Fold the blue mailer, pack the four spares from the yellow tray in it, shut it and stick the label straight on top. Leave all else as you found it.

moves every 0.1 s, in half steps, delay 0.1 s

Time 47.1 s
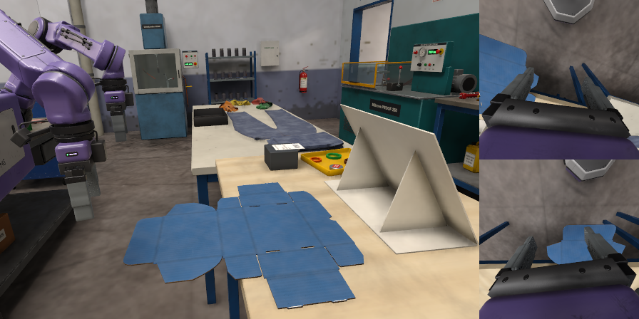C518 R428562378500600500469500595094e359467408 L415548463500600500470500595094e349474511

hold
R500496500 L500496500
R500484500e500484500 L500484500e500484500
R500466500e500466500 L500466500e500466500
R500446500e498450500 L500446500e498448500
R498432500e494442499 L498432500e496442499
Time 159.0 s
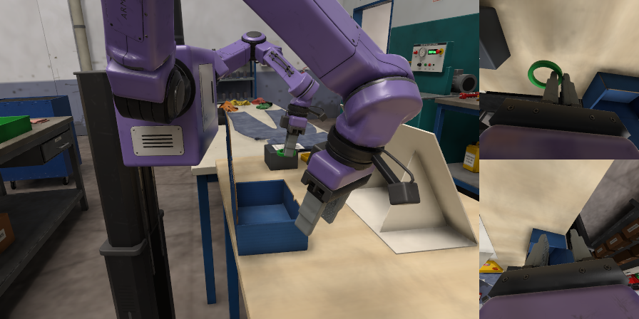C518 R529560352476593529422500438044e478454334 L534573480479598499505500400011e520483549

L380500359498494500500e573466377
L400502349e576470350
L426502337498496502500e572482330
L455502326e561496318
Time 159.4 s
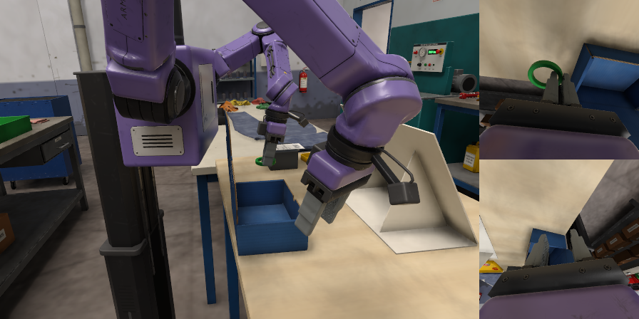C518 R529560352476593529422500438044e478454334 L517573458479598499508501400011e531477527

L473500318e547510317
L483500314e529518323
L487500313e514528328
L489518323e504542338
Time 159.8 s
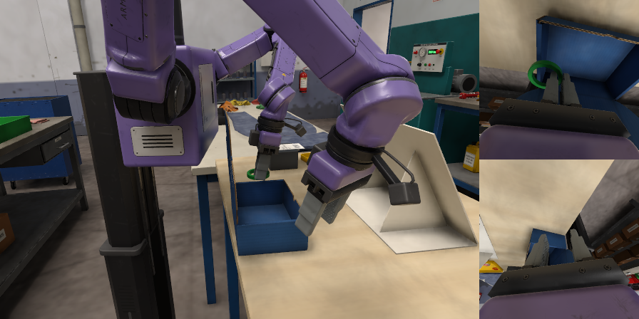C518 R529560352476593529422500438044e478454334 L512574430479598499508501400011e537479499

L490548339e498564349
L491590375
L495632424
L497636464
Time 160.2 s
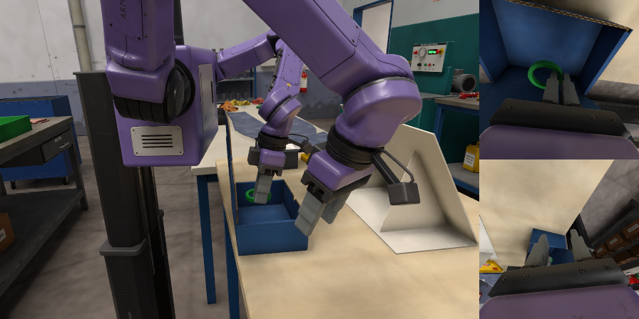C518 R529560352476593529422500438044e478454334 L511582406478598500508501400011e537490477

L498608490
L498562498
L498528500
hold
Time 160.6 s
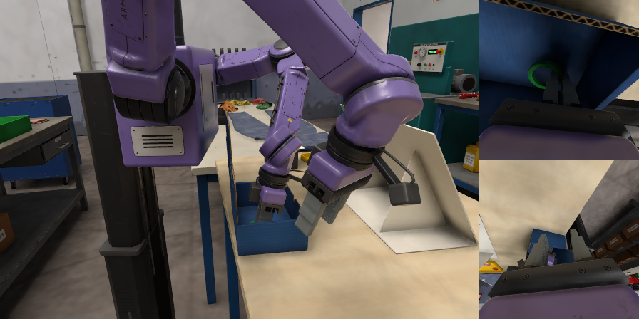C518 R529560352476593529422500438044e478454334 L511598404478598499509500400011e537497473

hold
L500502498
hold
L500502498500500500510
hold
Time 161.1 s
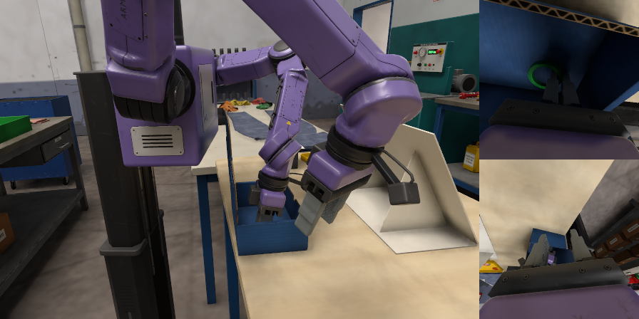C518 R529560352476593529422500438044e478454334 L511598404478598498509500400012e537498472

hold
hold
L500490500
L500444500e502470518
L499390506e499436535
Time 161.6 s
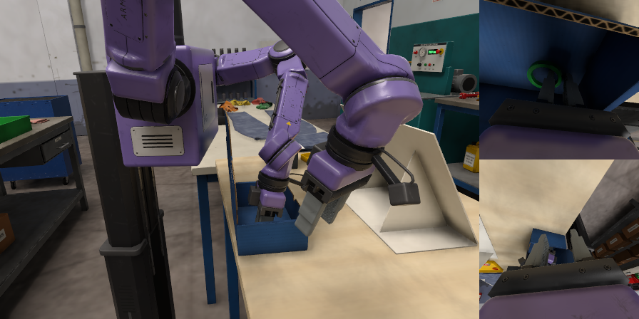C518 R529560352476593529422500438044e478454334 L511598403478598498509500400021e536497473

L500358531e501414565
L501362565
L502402612
L506444650
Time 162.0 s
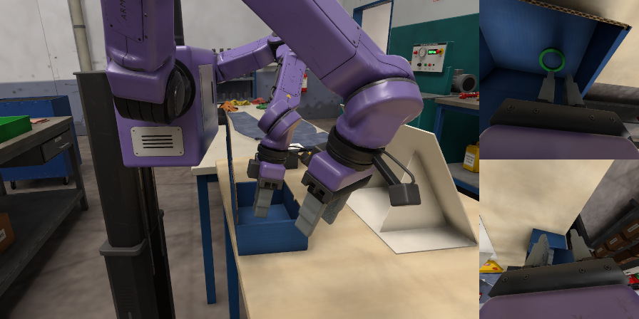C518 R529560351476593529422500438044e478454334 L511578408479598498509500400021e537483485

L505478676e498462662
L507494684e488476674
L509498686e473488681
L517500684e455496682
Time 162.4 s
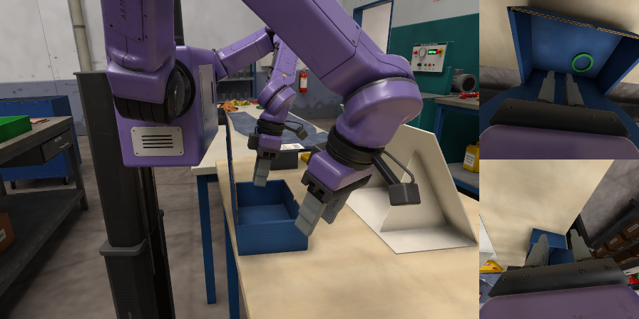C518 R529560352476593529422500438044e478454334 L512573435479598497509499400021e536478512

L545500672502502500500e442506677
L574500656502502498500e433518663
L608500639503502495500e434528636
L628500627503502493500e438532608
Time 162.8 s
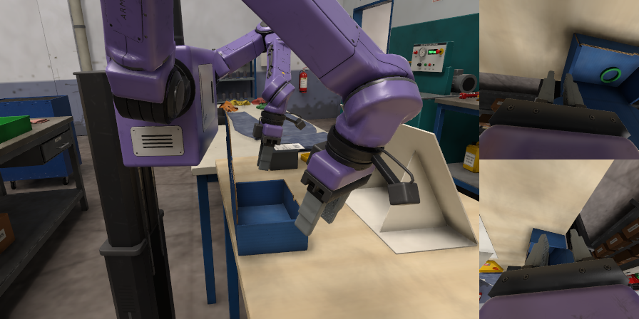C518 R529560352476593529422500438044e478454334 L520573461479598497508499400021e526480539

L641500621505502493500e448534584
L642500618503502493500
L619502617503502493500
L601502614502502491500
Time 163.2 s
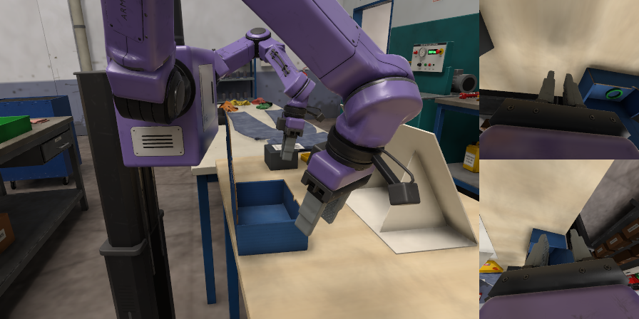C518 R529560352476593529422500438044e478454334 L542573480483598498507499400021e518485552

L617502615502502491500
L652500618502502491500
L678500621502502491500e521522492
L682500622502502491500e535526481
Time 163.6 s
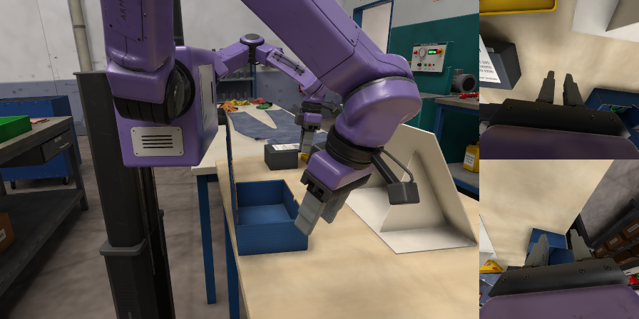C518 R529559352477593529422500438044e478454334 L561573497487599498506499400021e516488555

L671500620502502491500e540524474
L659500619502502491500e544526467
L651500621502502491500e551532457
L646508617502502491500e558542445
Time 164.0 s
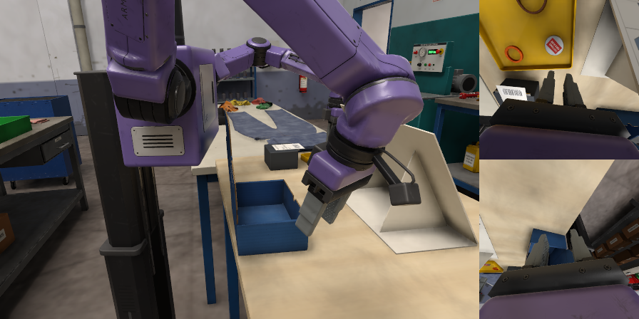C518 R529560352476593529422500438044e478454334 L589573516490600499505499400021e523493550

L625544601502500491500e563558440
L597584576e555574440
L559606547
L529602525
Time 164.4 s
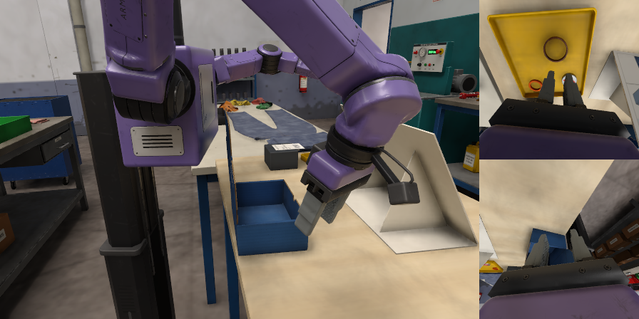C518 R529560352476593529422500438044e478454334 L608580531493600499505500400021e532503541

L510570510
L502538502
L500514500
hold
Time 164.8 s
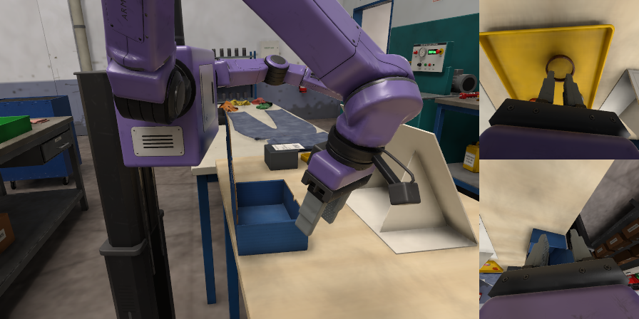C518 R529560352476593529422500438044e478454334 L610591533494600500505500400021e534508538

hold
hold
L500504500500500500540
L500510500500500500540
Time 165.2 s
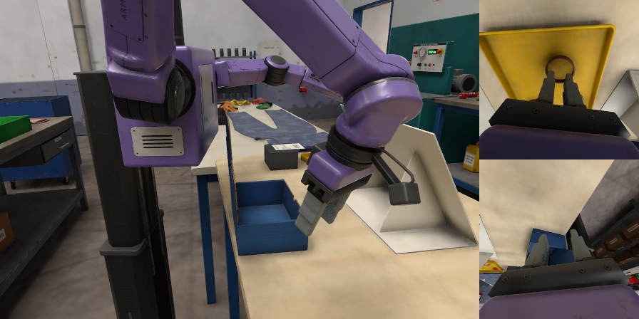C518 R529560352476593529422500438044e478454334 L610591533494600500505500400029e534508538

L500524500500502500540
L500538500500502500515
L500540500
L500536500
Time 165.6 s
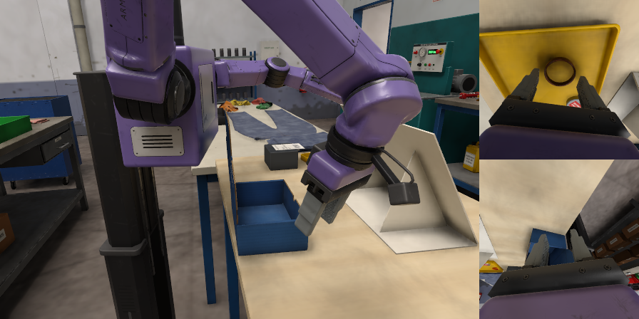C518 R529560352476593529422500438044e478454334 L610596533494600500504500400074e535511537

L500522500
hold
hold
hold
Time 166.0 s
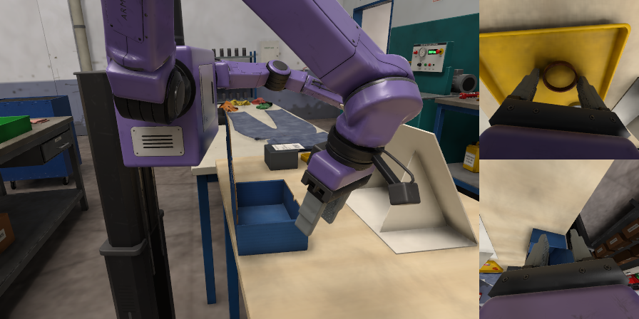C518 R529560352476593529422500438044e478454334 L610599533494600500504500400074e535512536

L500500500500500498497
hold
L500498500500498500497
L500498500
L500498500500500500497
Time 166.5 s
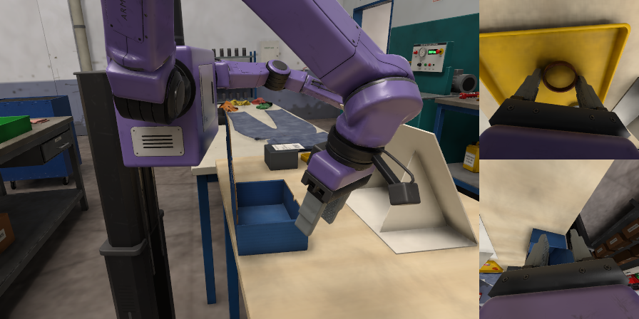C518 R529560352476593529422500438044e478454334 L610599533495600500505500400068e535512536

hold
L500500500500500500497
L500500500500500500500
L500500500500500500497
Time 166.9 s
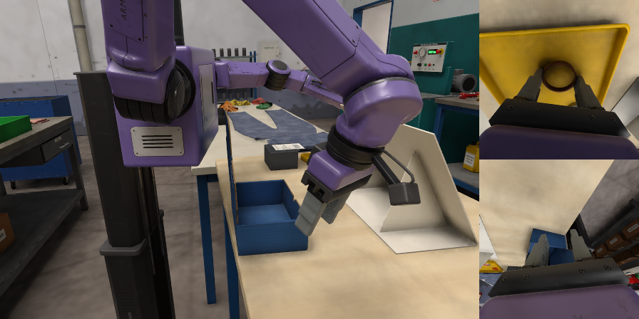C518 R529560352476593529422500438044e478454334 L610599533495600500505500400062e535512536

hold
L500490500
L500444500
L495392497
L476360480e465416550
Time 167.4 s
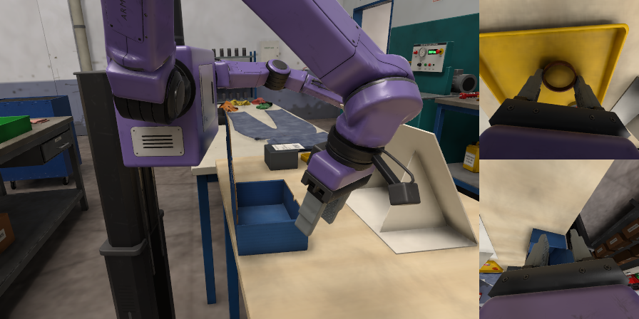C518 R529560352476593529422500438044e478454334 L610595533495600500504500400062e534508538

L447364460500498502500
L408402431501498504500
L379446408499498506500
L360480394
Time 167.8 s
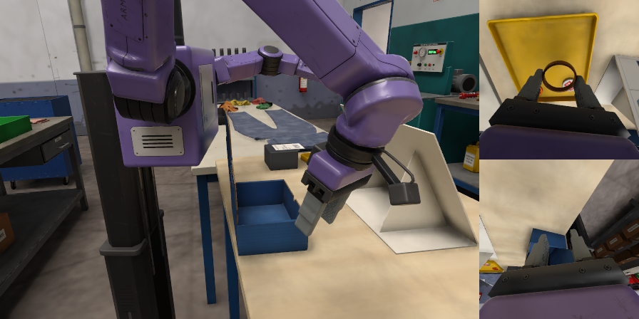C518 R529560352476593529422500438044e478454334 L602575526495600500505500400062e526495548

L353496387500498508500e448470545
L348498384500498508500
L342500383500498508500
L325500382498498509500
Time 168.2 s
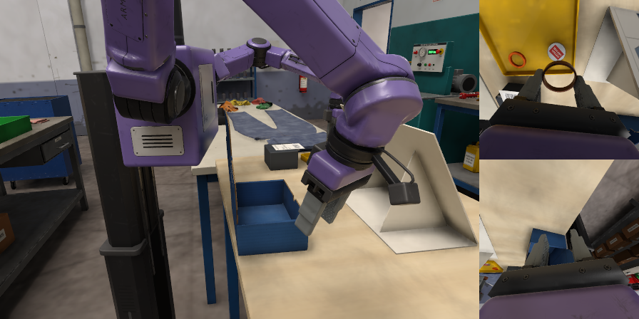C518 R529560352476593529422500438044e478454334 L579574509492600500506501400062e518490554

L315500382
L338498384498498509500e495478495
L370498390
L384500391500498508500
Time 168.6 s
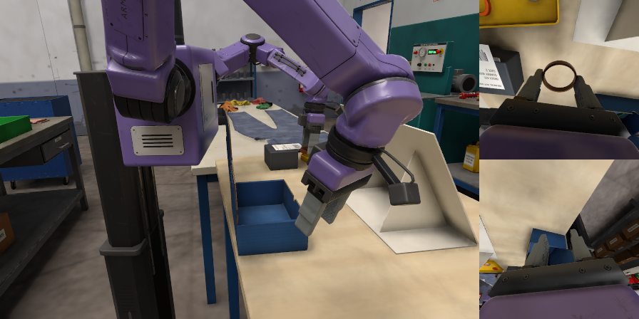C518 R529560352476593529422500438044e478454334 L553574491489599499507500400062e516486554

L377500388500498508500
L363500387e546466434
L357498386499498506500
L358500382497500507500
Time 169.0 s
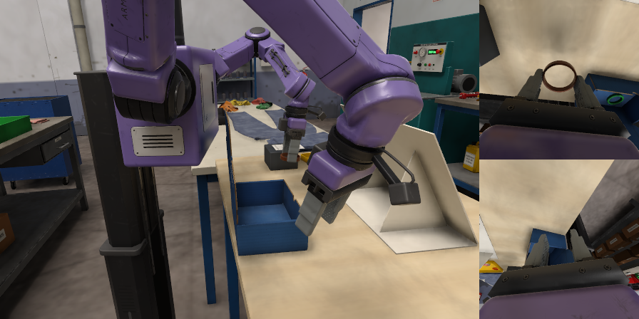C518 R529560352476593529422500438044e478454334 L534573473486599500508501400062e523480544

L368500372497498507500
L393500356e564476342
L417506343e558488323
L442532344e551514320
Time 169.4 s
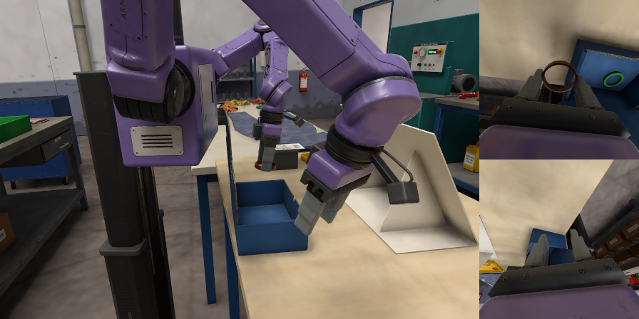C518 R529560352476593529422500438044e478454334 L514573453484599499508501400062e532475521

L456568362e543540330
L471614406e539572360
L483642448
L492624481
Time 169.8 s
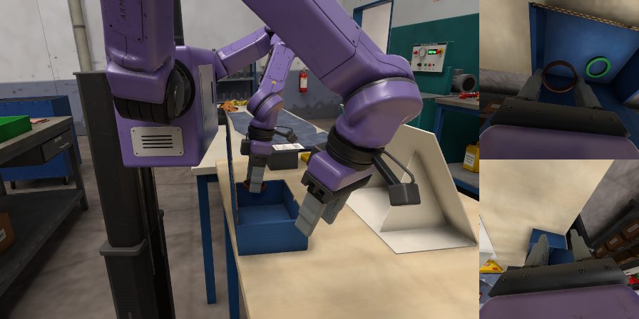C518 R529560351476593529422500438044e478454334 L507584433483599500509501400062e539483497

L497586495
L500542498
hold
L500506500
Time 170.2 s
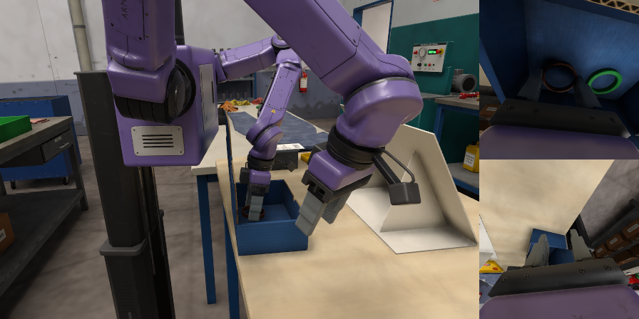C518 R529560352476593529422500438044e478454334 L507598432483599499509500400062e540490492

hold
hold
L500502500
L500502500500502502510
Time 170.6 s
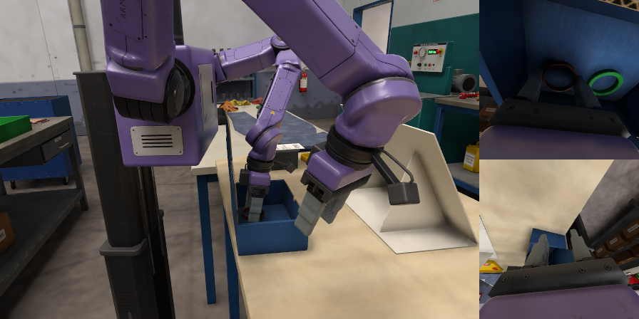C518 R529560352476593529422500438044e478454334 L507598432483599498509500400062e540490492

hold
hold
L500500500500500500500
L500468500
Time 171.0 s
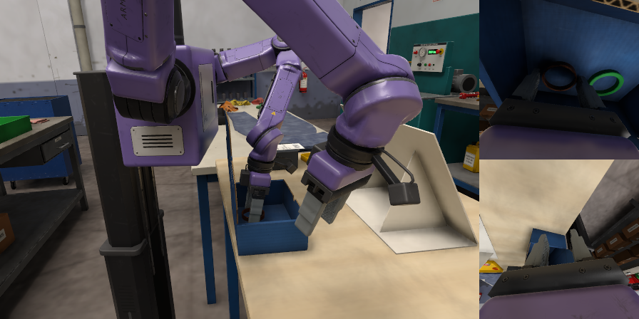C518 R529560352476593529422500438044e478454334 L507599432482598499508500400072e541490492

L500412500e487448535
L504366518e478422572
L510354551e468416613
L522382598e461434649
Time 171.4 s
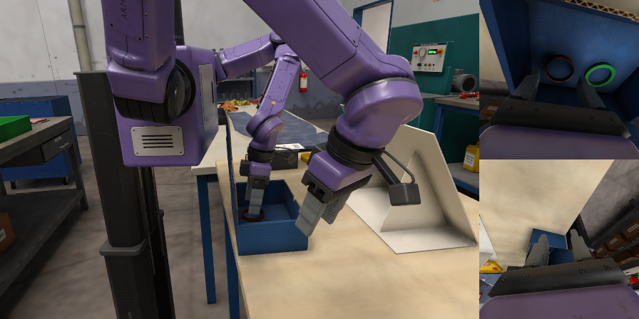C518 R529560352476593529422500438044e478454334 L507586432483599499508500400072e538480500

L536428640e454464679
L559466660e445494691
L583488661e437518682
L610496649502498500500e431532663
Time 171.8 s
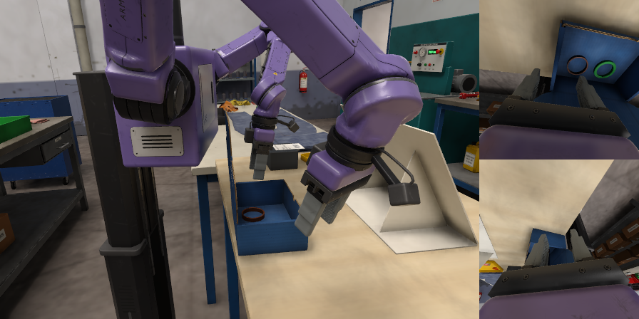C518 R529560352476593529422500438044e478454334 L514573453483599498508499400072e530477529

L629498635
L642500626502496498500
L649500623
L649500623
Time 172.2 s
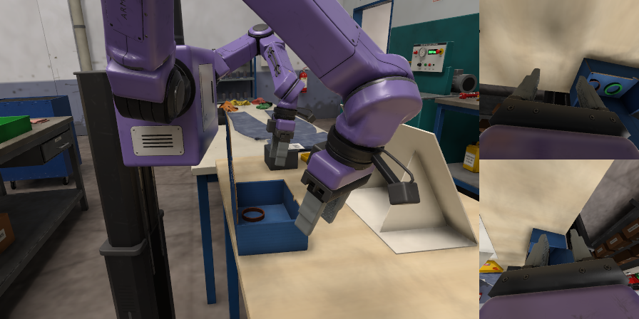C518 R529560352476593529422500438044e478454334 L534573474484599497510499400072e520483549

L645500624504498497500e472532542
L643500624e485532527
L645500624504496497500
L652500624
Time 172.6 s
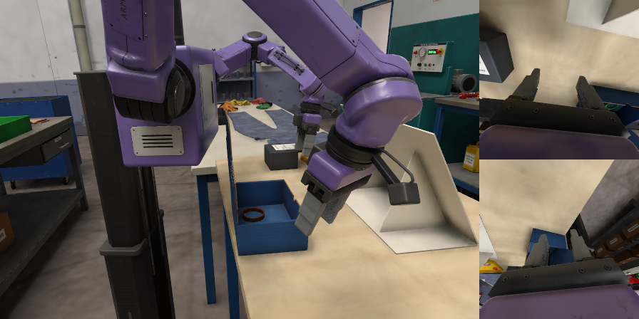C518 R529560352476593529422500438044e478454334 L557573492484599498511499401072e517488554

L658500625502496498500
L648522615
L624562597501498496500
L588596570
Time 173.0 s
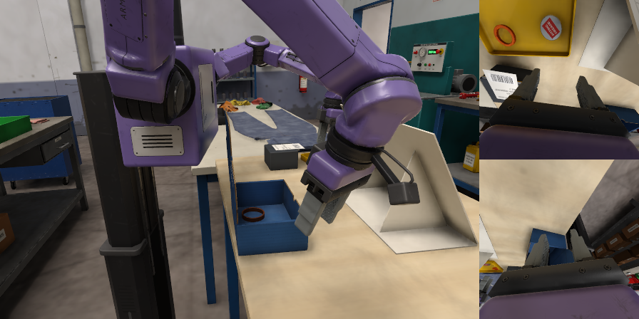C518 R529560352476593529422500438044e478454334 L581574511485599497513499401072e522492550

L549610541e538562476
L522590520
L506556507
hold
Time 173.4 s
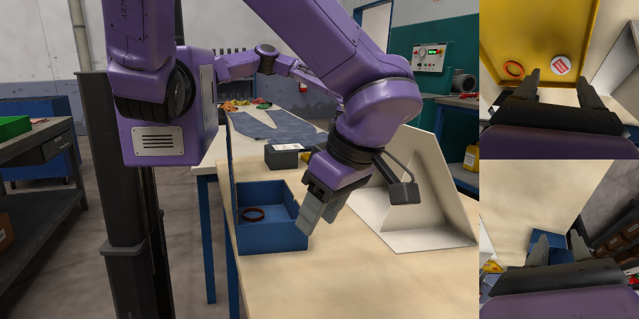C518 R529560352476593529422500438044e478454334 L590589517485599498513500401072e527500547

hold
hold
hold
L496504501500534502492
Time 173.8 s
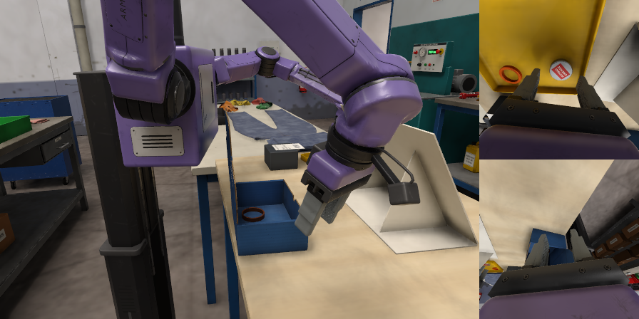C518 R529560352476593529422500438044e478454334 L590591517486599498513500401072e527500547

L492504502500568502500
L488506502500598502500
L488508502500602502500
L490522502500576502500
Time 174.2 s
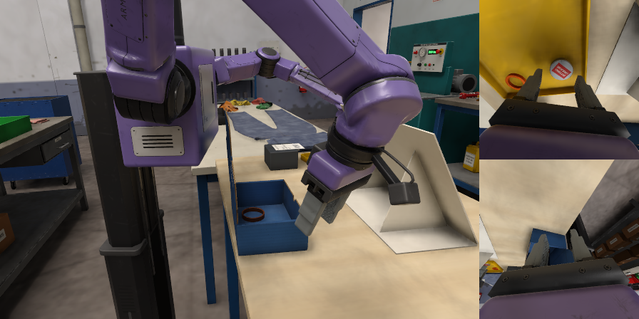C518 R529560352476593529422500438044e478454334 L589592518486599503478500402064e527501547

L494534501
L498540500
L500534500500504500500e505524497
L500522500e502516500
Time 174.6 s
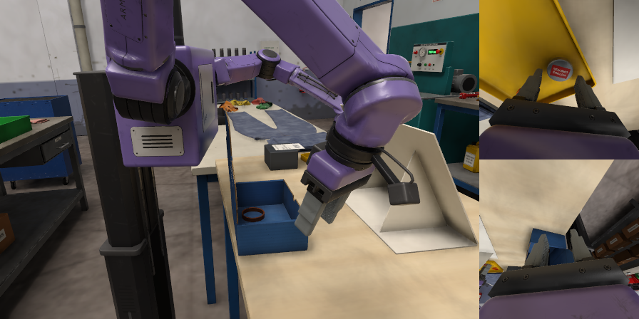C518 R529560352476593529422500438044e478454334 L588596518486599507454500411064e528503546

hold
hold
hold
hold
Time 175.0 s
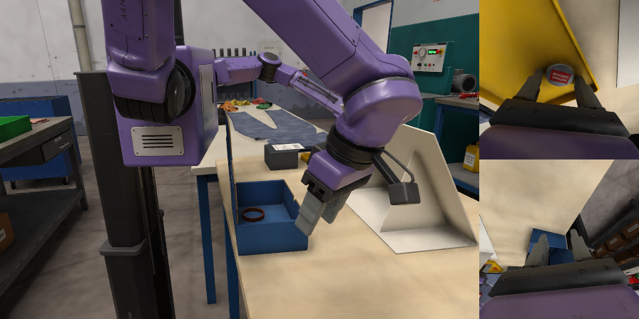C518 R529560352476593529422500438044e478454334 L588598518486599507454500411064e528505546

L500500500500500500497
hold
L500500500500500500497
hold
